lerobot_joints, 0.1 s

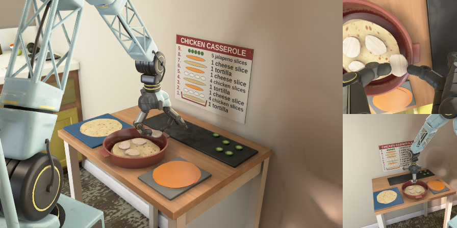R joints -15 27 -11 112 4 38 37, 678 49 932, 7 -4 -100, 82 -57 8, 32, tips 0 -30 158, 30 110 168, 0 25 160, -30 110 168. Torso joints 458. Base. Camera -273 -534 1496, 80 44 -40, 49 -87 2
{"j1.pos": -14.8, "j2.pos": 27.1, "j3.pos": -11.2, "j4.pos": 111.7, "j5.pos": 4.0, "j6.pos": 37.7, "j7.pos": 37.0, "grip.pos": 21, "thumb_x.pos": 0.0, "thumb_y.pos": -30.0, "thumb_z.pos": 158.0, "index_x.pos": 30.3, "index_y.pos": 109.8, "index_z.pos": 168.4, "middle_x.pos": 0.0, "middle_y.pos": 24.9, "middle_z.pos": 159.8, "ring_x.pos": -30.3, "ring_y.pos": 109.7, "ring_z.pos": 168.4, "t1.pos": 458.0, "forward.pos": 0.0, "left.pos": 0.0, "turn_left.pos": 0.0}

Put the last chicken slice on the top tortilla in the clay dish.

{"j1.pos": -21.2, "j2.pos": 25.8, "j3.pos": -16.8, "j4.pos": 115.9, "j5.pos": 5.1, "j6.pos": 36.3, "j7.pos": 53.6, "grip.pos": 11, "thumb_x.pos": 0.0, "thumb_y.pos": -28.0, "thumb_z.pos": 157.2, "index_x.pos": 30.3, "index_y.pos": 109.2, "index_z.pos": 168.9, "middle_x.pos": 0.0, "middle_y.pos": 22.4, "middle_z.pos": 159.0, "ring_x.pos": -30.3, "ring_y.pos": 108.5, "ring_z.pos": 169.0, "t1.pos": 458.0, "forward.pos": 0.1, "left.pos": 0.0, "turn_left.pos": 0.0}
